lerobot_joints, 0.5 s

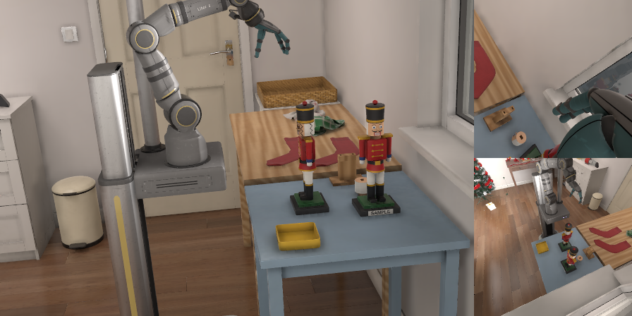R joints -15 -29 -2 108 1 64 -4, 358 83 511, 0 0 -100, 96 28 0, 81, tips 13 -10 103, 18 89 104, 3 90 105. Torso joints 580. Base. Camera 139 -1852 822, 4 95 -32, 99 -7 -8
{"j1.pos": -15.0, "j2.pos": -28.6, "j3.pos": -2.3, "j4.pos": 108.0, "j5.pos": 1.3, "j6.pos": 63.5, "j7.pos": -3.7, "grip.pos": 100, "thumb_x.pos": 12.6, "thumb_y.pos": -10.3, "thumb_z.pos": 103.3, "index_x.pos": 17.8, "index_y.pos": 89.0, "index_z.pos": 104.3, "middle_x.pos": 3.4, "middle_y.pos": 89.6, "middle_z.pos": 105.3, "t1.pos": 580.5, "forward.pos": 0.0, "left.pos": 0.0, "turn_left.pos": 0.0}

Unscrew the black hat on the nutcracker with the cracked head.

{"j1.pos": -7.8, "j2.pos": -28.2, "j3.pos": 5.0, "j4.pos": 110.2, "j5.pos": -5.1, "j6.pos": 61.5, "j7.pos": 12.4, "grip.pos": 93, "thumb_x.pos": 12.7, "thumb_y.pos": -3.0, "thumb_z.pos": 104.7, "index_x.pos": 17.8, "index_y.pos": 82.3, "index_z.pos": 106.0, "middle_x.pos": 3.4, "middle_y.pos": 84.6, "middle_z.pos": 105.3, "t1.pos": 580.5, "forward.pos": 0.0, "left.pos": 0.1, "turn_left.pos": 0.0}
